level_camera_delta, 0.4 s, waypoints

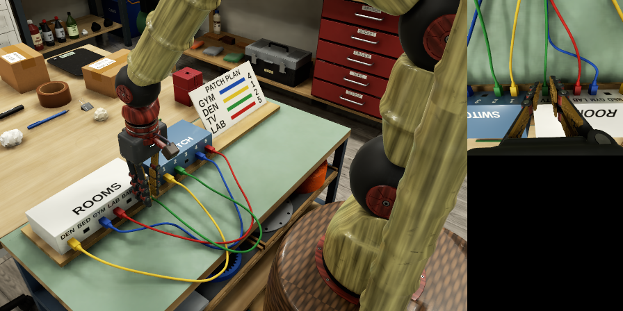R -189 619 684, -6 100 5, -60 1 -80, 22. Base. Camera 670, 0 60 80, 100 0 0

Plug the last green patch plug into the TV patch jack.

R510424492497500497509 B500500500
